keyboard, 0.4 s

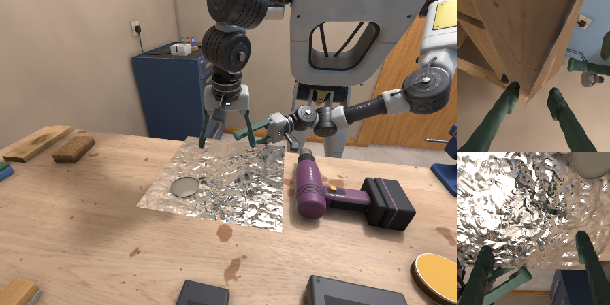R -8 322 528, -1 98 21, -100 0 -3, 124. L 29 384 628, -92 15 -37, -5 -97 -26, 44. Camera 391, -1 56 83, 100 1 0

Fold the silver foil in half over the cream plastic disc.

L> x40
